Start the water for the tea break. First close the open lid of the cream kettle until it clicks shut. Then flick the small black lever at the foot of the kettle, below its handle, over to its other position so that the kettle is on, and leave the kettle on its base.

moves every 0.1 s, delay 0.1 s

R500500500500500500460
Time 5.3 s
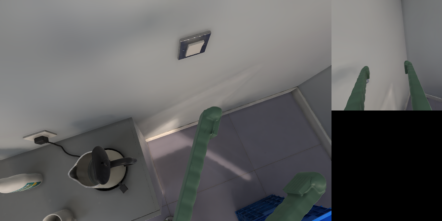C572 R538570259558507581581503442140e514499125

R498503500498498500460
R494507500496496500460
R490512500493493500500
R486516501490490500500
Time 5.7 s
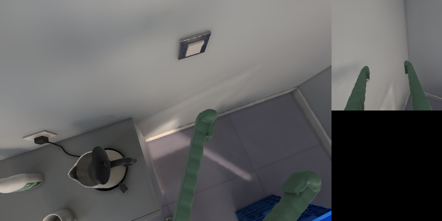C572 R535573259553512584585500447138e515499122

R484519500488488501460
R483520499487488501460
R482520500487487501460
R482522501487487501460
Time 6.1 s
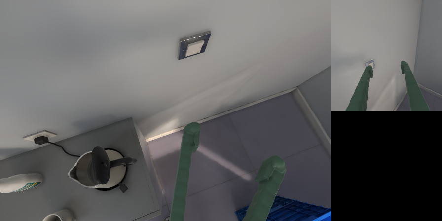C572 R528582259537528589593492463105e518497115

R483522500486487501460
R482521499486487501460
R481521499487487501460
R481522500487486501460
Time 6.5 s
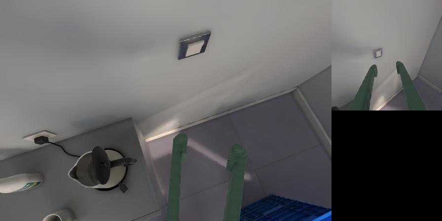C572 R520592259520545587598488484069e520497111

R481522500488486500460
R481522499489486500460
R479524499489485501460
R479525500489484501460
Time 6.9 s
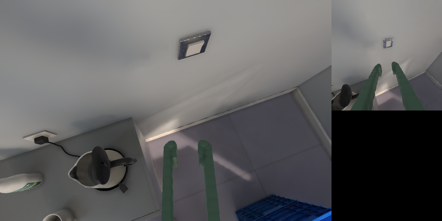C572 R511602259502560580599487507033e520497114

R479525500490484501467
R477526498492484501500
R476526499494484501500
R476527500495483502500
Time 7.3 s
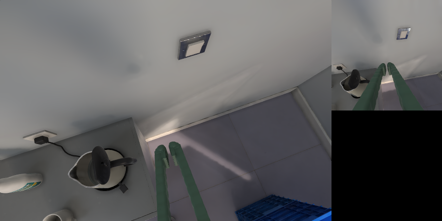C572 R501613259483569570594490532000e521499123

R476527500496482503500
R476527499497482503500
R475527499499482503500
R475528500500483503500
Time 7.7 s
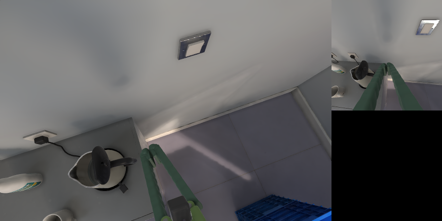C572 R491625259463571560583496556000e522503137

R476528500500483503500
R476527499501483503500
R477526498501483504500
R479524499500485503500
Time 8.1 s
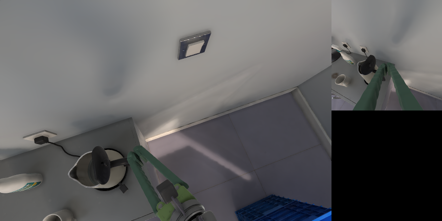C572 R480637259446569549566498575000e523510152

R484519499500488502500
R488513499500491502500
R493507499500495502500
R498504500
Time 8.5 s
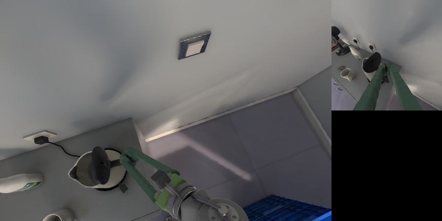C572 R474644258438568540555500584000e524516161

R500501500500500500500
hold
hold
R494502498
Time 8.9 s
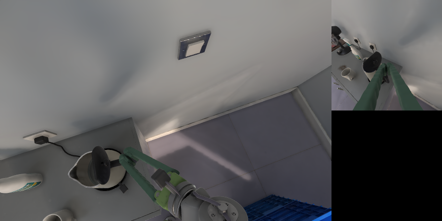C572 R474644259438568540555500584000e524516161

R485505495
R477508493
R474508492
R472504493
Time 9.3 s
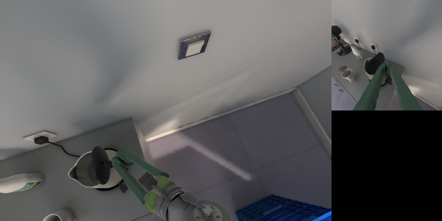C572 R466647256438568540555500584000e519516162

R471498494
R470496494
R470497494
R470501493
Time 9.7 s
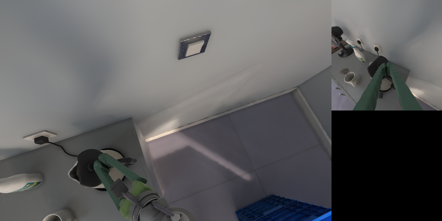C572 R452646254439568541555500583000e513515160

R470505493
R473510494
R478513494
R483514495
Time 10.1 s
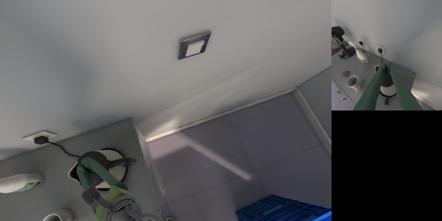C572 R441650251439568540555500584000e506517161

R487514496
R490513497
R494511498
R497507499
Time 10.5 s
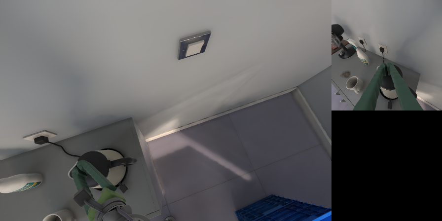C572 R436656250439568540555500584000e503520164

R499503499
hold
hold
R505495494
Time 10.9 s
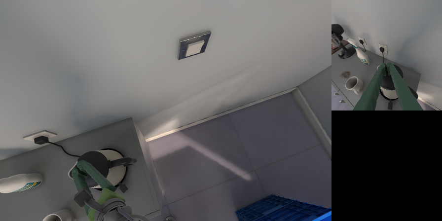C572 R436656250438567541555500583000e503520164

R512488488499499500500
R524488478498498501500
R535495471497498501500
R539502467496497502500
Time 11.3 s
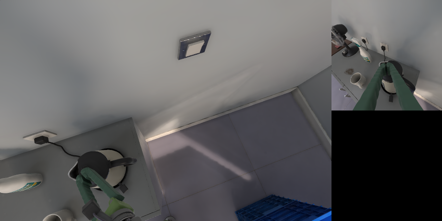C572 R446652241437568538554502584000e509515158

R539507467496497502500
R535519471495497502500
R527533476495496502500
R515545487496496501500
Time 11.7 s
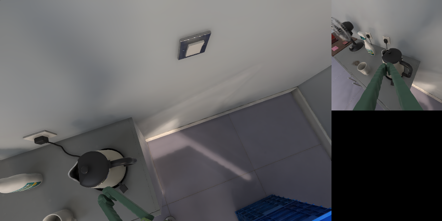C572 R461660228433567531550509586000e518516162

R505550497496498501500
R498552502497498501500
R496553505498498500500
R495552506498499500500
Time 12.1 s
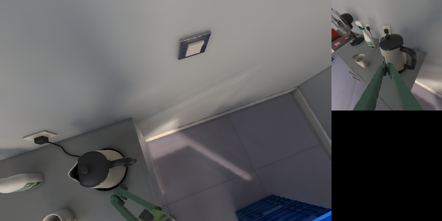C572 R461683228431567526546514588000e519534181

R495550505
R496543504499500500500
R497534503
R499523502
